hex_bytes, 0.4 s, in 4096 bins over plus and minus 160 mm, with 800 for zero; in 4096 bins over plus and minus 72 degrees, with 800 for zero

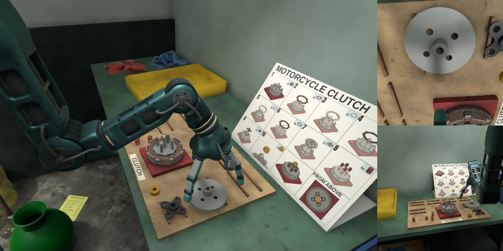R 55 455 439, 0 100 0, -99 0 15, 148, tips 0 -84 152, 73 42 153, -73 42 152. Base. Camera 546, 1 56 83, 100 -1 0

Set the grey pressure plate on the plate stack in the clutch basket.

8247DF87E7F37FF7F7000800800800800800800800800800800800800
